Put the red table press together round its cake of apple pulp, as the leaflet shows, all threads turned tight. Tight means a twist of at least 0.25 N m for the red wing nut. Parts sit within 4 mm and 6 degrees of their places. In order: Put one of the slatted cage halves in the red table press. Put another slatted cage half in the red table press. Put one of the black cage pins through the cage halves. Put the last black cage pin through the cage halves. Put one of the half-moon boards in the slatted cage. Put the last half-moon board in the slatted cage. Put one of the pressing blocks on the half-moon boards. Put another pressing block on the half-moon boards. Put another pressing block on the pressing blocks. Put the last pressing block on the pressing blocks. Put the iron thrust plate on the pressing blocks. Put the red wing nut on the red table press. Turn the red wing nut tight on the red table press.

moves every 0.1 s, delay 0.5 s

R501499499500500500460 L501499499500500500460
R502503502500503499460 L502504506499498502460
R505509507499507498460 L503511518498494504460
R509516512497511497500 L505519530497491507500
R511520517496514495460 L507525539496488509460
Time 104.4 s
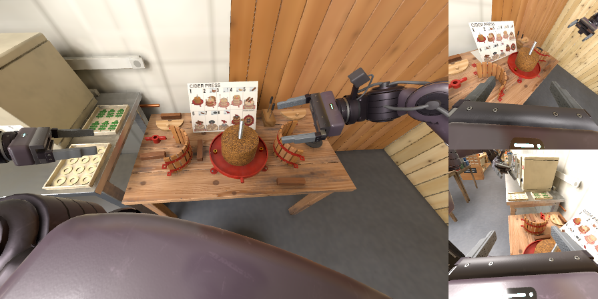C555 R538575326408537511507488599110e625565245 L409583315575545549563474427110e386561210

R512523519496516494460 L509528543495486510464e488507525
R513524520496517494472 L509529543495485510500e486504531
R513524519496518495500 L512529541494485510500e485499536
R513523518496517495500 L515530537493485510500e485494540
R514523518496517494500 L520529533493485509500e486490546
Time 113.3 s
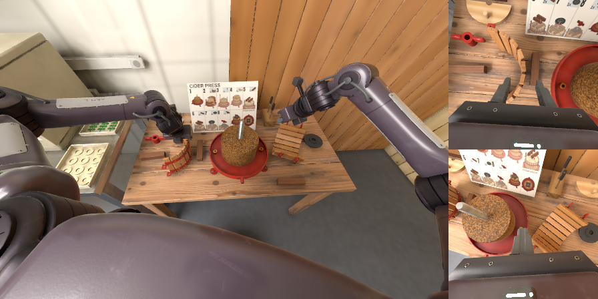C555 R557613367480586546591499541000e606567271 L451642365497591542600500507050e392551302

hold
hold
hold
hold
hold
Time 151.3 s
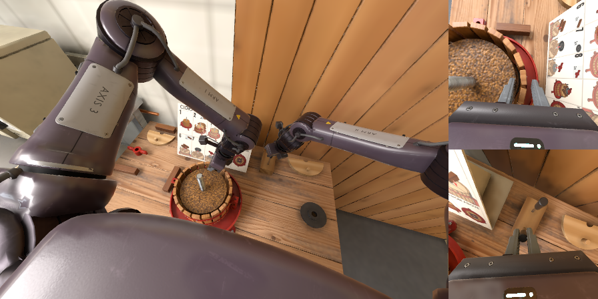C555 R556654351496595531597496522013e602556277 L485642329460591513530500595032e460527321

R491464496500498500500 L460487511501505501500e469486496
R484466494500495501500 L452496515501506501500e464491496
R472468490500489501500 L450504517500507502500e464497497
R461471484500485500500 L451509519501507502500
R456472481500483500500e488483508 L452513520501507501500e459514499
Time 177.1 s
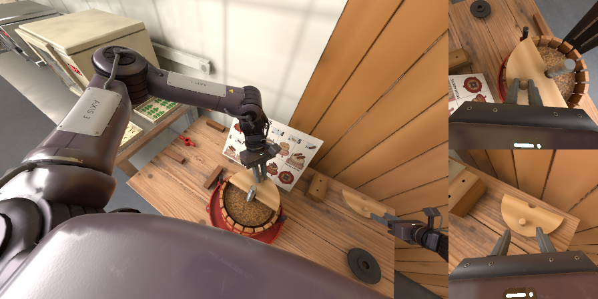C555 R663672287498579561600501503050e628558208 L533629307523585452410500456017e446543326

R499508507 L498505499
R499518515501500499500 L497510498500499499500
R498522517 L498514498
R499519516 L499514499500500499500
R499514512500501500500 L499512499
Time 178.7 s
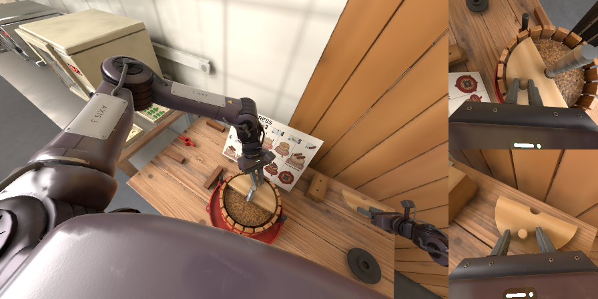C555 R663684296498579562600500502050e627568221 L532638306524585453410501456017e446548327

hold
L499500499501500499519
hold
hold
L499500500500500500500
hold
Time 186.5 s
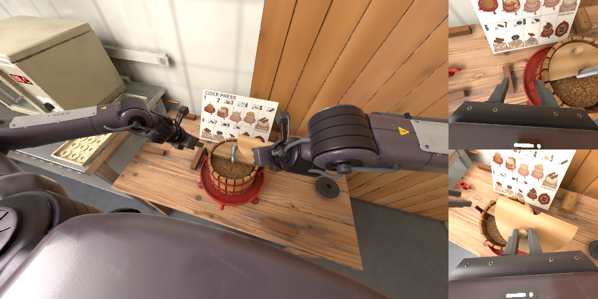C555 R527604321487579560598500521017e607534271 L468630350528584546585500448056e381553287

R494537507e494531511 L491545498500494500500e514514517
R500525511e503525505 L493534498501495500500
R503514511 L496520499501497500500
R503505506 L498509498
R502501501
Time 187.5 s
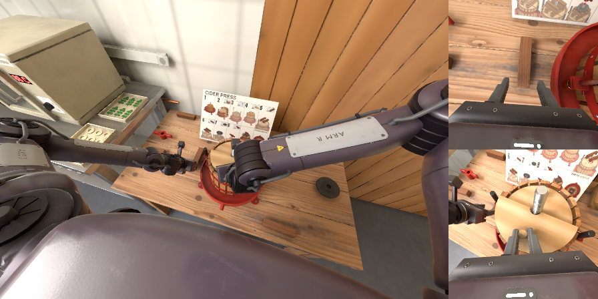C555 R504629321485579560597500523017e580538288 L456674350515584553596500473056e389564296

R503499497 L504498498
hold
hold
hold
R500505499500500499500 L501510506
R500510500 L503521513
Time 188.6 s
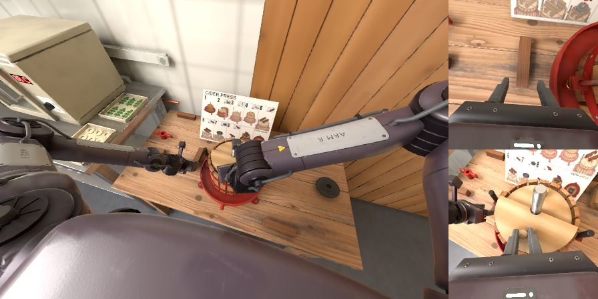C555 R505630321486579560597500523017e580539289 L457676352515584553596500473056e391565298

hold
hold
L501499499500500500460
L501499499500500500460
L500500499500500500460
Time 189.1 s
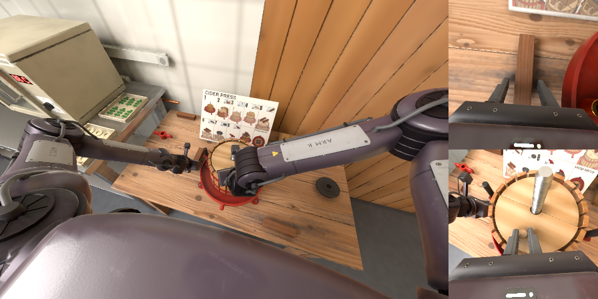C555 R504637321486579560597499523017e579543290 L458687358514584552596500474056e398571304

hold
L500499499500500500460
L501499499500500500464
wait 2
R500500499500500500519
hold
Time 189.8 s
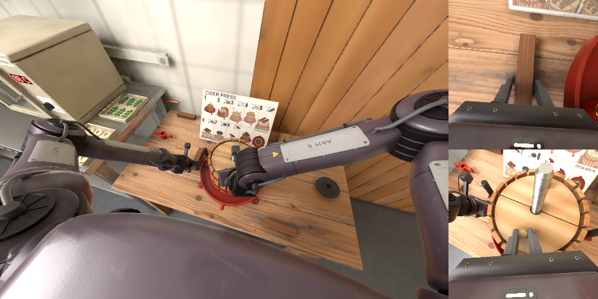C555 R505638321486579560597500523017e579544290 L458688359515584552596500474036e399572304

hold
R501499498
hold
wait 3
R500487499 L500486499
R502476499500499500520 L500472499
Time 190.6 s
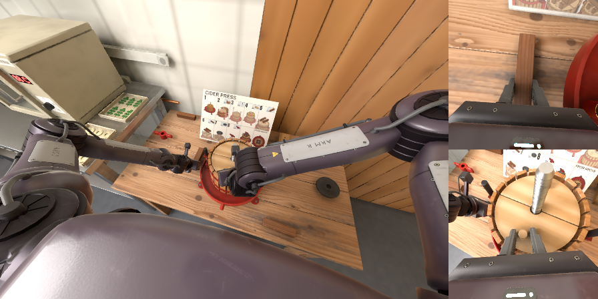C555 R505638321486579559597500523034e579544290 L459688359515584552596500474031e399572305

R512474497499496500500 L502463499
R525478494499493500500 L503459498e488481493
R538488492498489499500 L506452500
R547499491497486499500 L508448500
R550503490498484500500e560499447 L510446500
R548505488498484500500 L511446500
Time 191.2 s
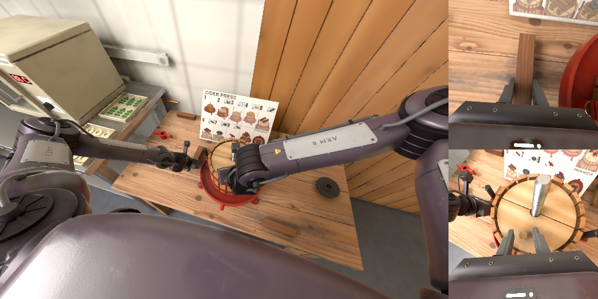C555 R505633321486579559597500524036e581541289 L459682359515584552596500474031e396569303

R544510484498484499500e544515444 L514447500
R541517480498484498500e538529443 L519448501
R539524476498485498500e530535443 L525451501
R538527474498485498500e520528449 L531454500500501501500
R535528471498485498500e513522454 L537458497
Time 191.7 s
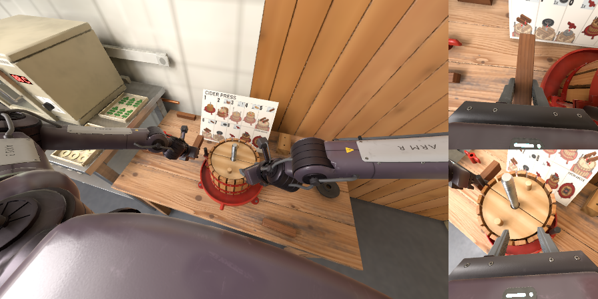C555 R525628318475582552590500544056e609535269 L461656359515584552596500473031e389559297

R532528469499486498500e509517458 L541463494
R529528465499486498500e503513464 L544468491
R527527463499486498500e502510467 L545470487e546475529
R524526461499486498500e500507471 L544472481e546464522
R523526460499486498500e499506474 L541474474e549458515
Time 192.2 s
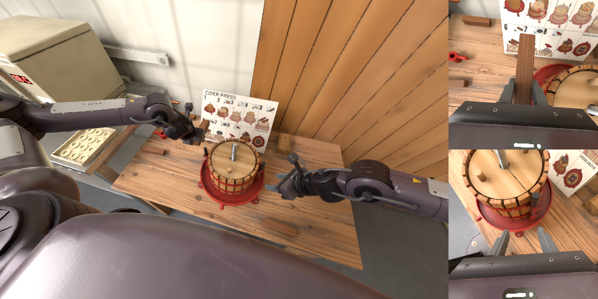C555 R547638307463584539573500568056e628548238 L473629360515584552596500473031e392552303

R522524462499487498500 L537481465e548456508
R520522465499488498500 L533489459500501500500e551456501
R514516474499491498500 L530500457e553461496
R508510484499495498500 L526510458e557466491
R503504493 L518527467e553484494
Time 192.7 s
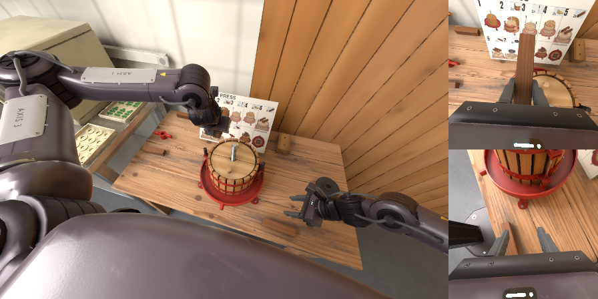C555 R563654288457586526552500585056e630555216 L496611354515584552596500473031e414539318

R500500498500499500500 L511541478e542509503
L503545487e531522507
R498499501 L498541494e520525508
L495531498e508526509
L494520499e500521508
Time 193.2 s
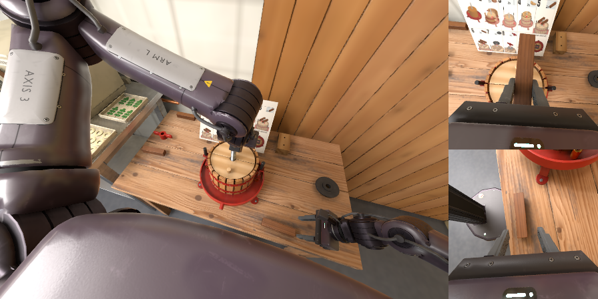C555 R572665273456588517535500594056e629556209 L515608333515584552596501472031e443517318

L495509499
hold
hold
L499499499501500500500
hold
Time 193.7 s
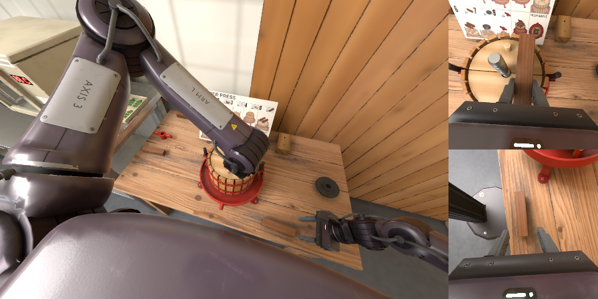C555 R573665272455588516535500594056e628556208 L517630327515584552596501472031e457526321

hold
hold
hold
R498499500 L498499500
R497499500 L497499500
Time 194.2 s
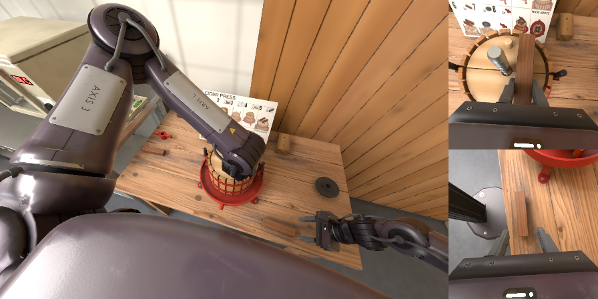C555 R573665272455588516535500594056e629556208 L516633327515584552596501472031e457528322

hold
L498499499
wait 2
Re500505498 L498504500
L497509501499499499500
L498510501
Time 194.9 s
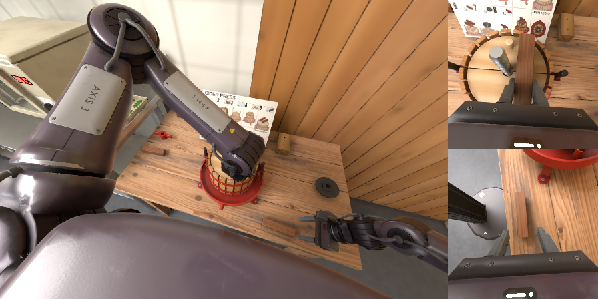C555 R572665273455588516535500594056e629556209 L516633327515584553596501472031e457528322

L499508500
R499500499
L499500499500500500513
hold
hold
hold
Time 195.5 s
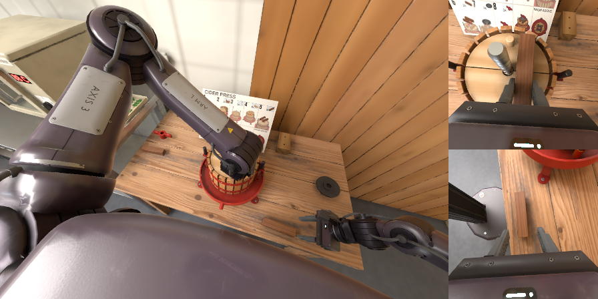C555 R572663273455588516535500594056e628556208 L515634328515584552596500473031e456530323

hold
hold
hold
hold
R499510497500500499500 L498487499
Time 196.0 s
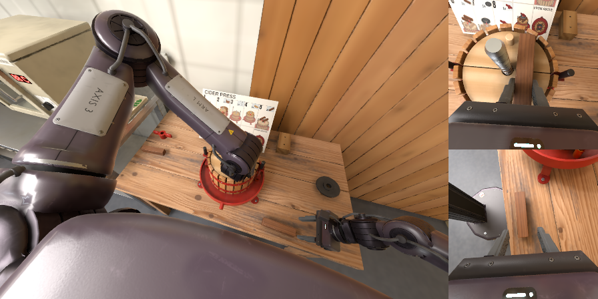C555 R572663273455588516535500594056e629556208 L515636328515584552596500473036e457530323

R500520496 L499473499
R499519496 L499466499
R499514497 L498464500500500500512
R500507498 L494460502500498500500e484474490
Re500503500 L488459505500495500500e484464483
R499499499 L474467511500489500500e478470484
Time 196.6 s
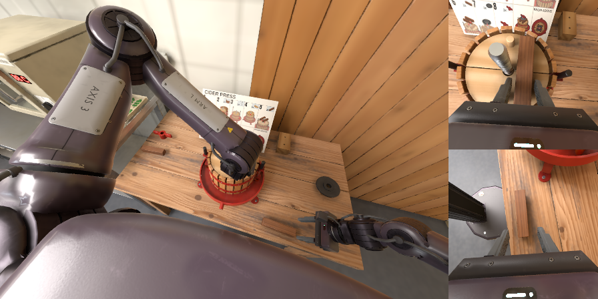C555 R572667272456588516534500594056e629556209 L515632327515584552596500473044e456529323

L461478517500484500500e472483488
L455489521500481500500e476486488
L454499521500480500500e481492492
L455511520500481500500e484504500
L456521520500481500500
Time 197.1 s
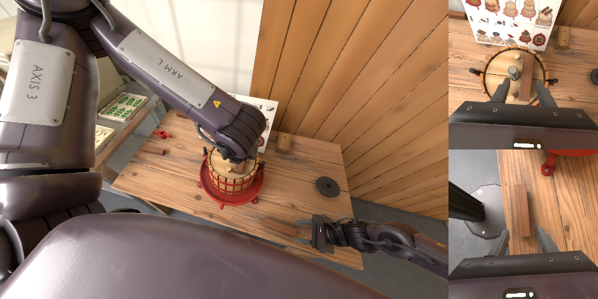C555 R572672271456588516535500594056e629558212 L511612329512584553598500478056e447515317

L456527519500481500500
L456530519501481501500
L455531519501481501500
L455531518500482500500
L456530518500482500500
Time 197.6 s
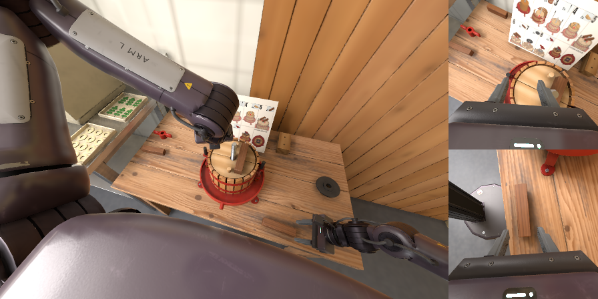C555 R573672271456588516535500594056e629558212 L488611341493584553599499514056e434509312

L456530518500481500500
L457531517500481500500e482531505
L458531517501482500500e480536504
L458532517501482500500e482536502
L459532517500482500500e486534501
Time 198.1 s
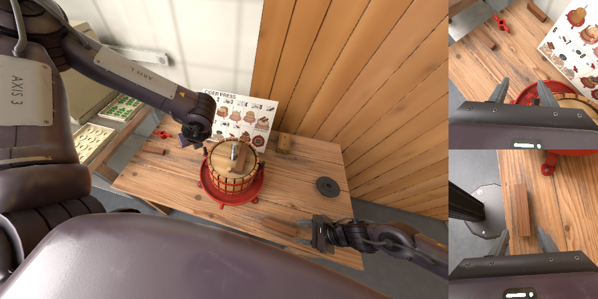C555 R573672271456588516535500594056e629558212 L463628351474584547588500548056e426520317

L459533516500483500500e489536501
L459533517501483500500e492534500
L459533517501482500500e497532500
L460531516500482500500e502530501
L462531515500483500500e508531502
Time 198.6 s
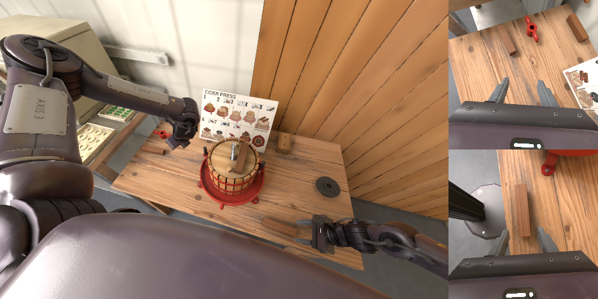C555 R573672271456588516535500594056e629558211 L440646361459584535565500576056e417537319

L465529514500484500500
L473521511501488500500
L484512507501493500500
L492505502
L498500500
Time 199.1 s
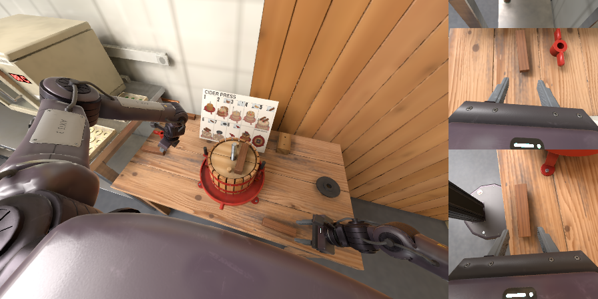C555 R573672271456588516535500594056e629558211 L418664371449584519536501593056e413555318

hold
hold
hold
hold
L500499499
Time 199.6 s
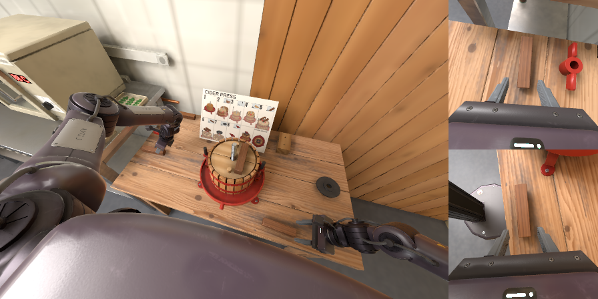C555 R573672271456588516535500594056e629558211 L407673375447584511521500598056e418565319

R501500500
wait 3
R493511501 L494510501
R487522504 L487521504
R486525504 L485525504
R488523504 L486522503e508521497
R490518502 L489517501e506518496
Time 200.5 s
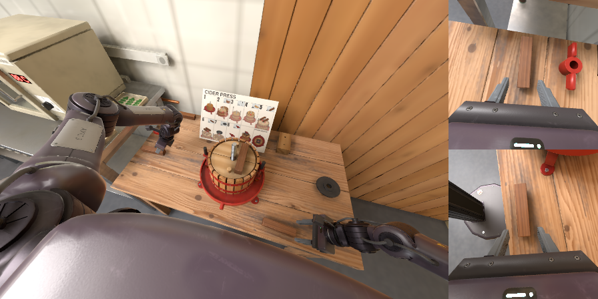C555 R573672271456588516535500594056e629558212 L408673375447584511521500598056e418565319

R493512501 L492511500
R497506500 L496504500
L499500499
hold
R500499500500500500460 L500499499501500500460
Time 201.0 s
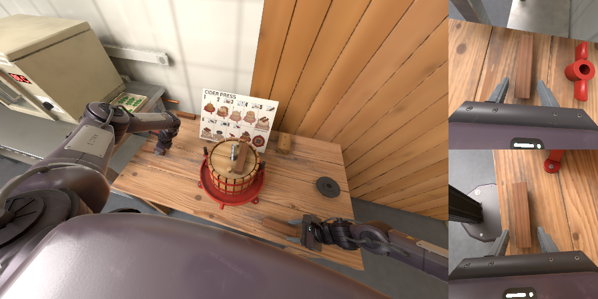C555 R568682273456588516534500594056e629564222 L402683377447584511521501598056e421572318

R499500500500500500460 L500499499501500500460
R499500499500500500460 L499500499500500500460
R500500499
L500499499500500500460
R500499499500500500460 L500499499500500500468
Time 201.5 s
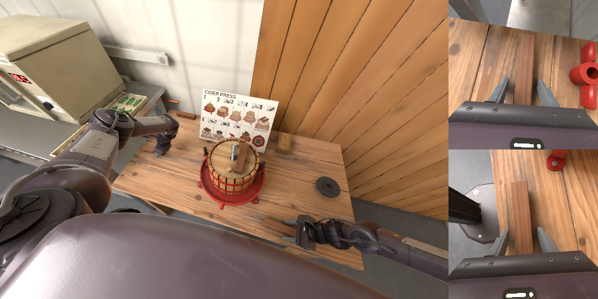C555 R566686274456588516535500594056e628566225 L400686377447584511521500598056e422576318

R500499499500500500467
hold
hold
hold
hold
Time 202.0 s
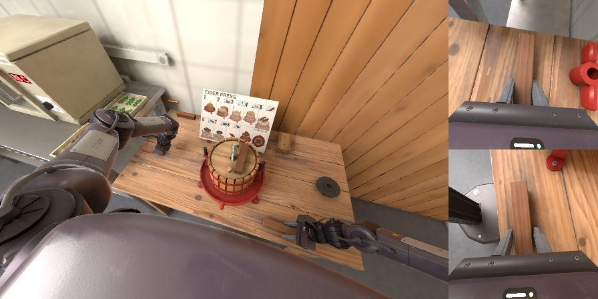C555 R566686274456588516535500594033e628567226 L399687377447584511521500598032e422576318

hold
R499491499 L500486498
R499481499 L501474498
R500476499 L505467499500502500500
R500476499 L512466498500505500500
R500481499 L524466498500510500500
R500487499 L536469498500515500500
R501493499 L542470498500517500500
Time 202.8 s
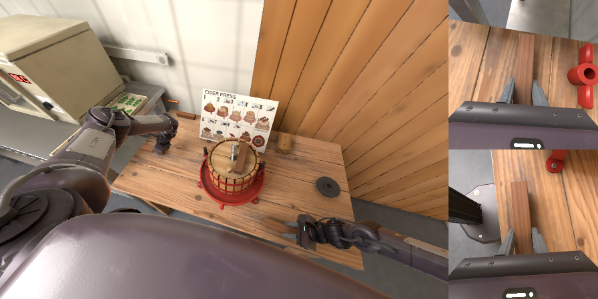C555 R565684273456589516535500594031e628566224 L399683377447584511521500598031e421574318

L542471497500517500500
L542472496500518500500e501482502
L541472495500518500500
R499499499 L541471493500518500500
L540472491500518500500
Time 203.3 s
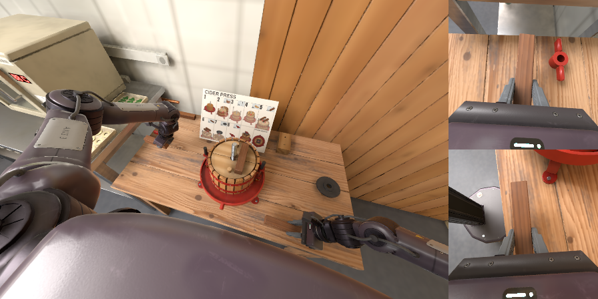C555 R566674274456589516535500594031e630561218 L413666377450584521539500592031e412561317

L539472490500517500500
L538472488500517500500
L537472486500518500500
L537472484500518500500e504486501
L535472481500518500500e506485502
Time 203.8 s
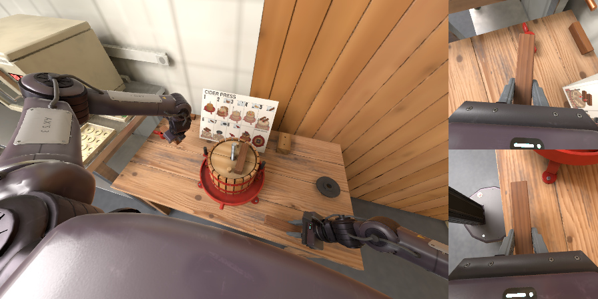C555 R566673274456589516535500594031e629561218 L436650374460584537568500574031e410551317

L535472479501518500500e507481501
L533474477500518500500e507479500
L532478475500517500500e506483500
L531484473500517500500e506489501
L530491471500518500500
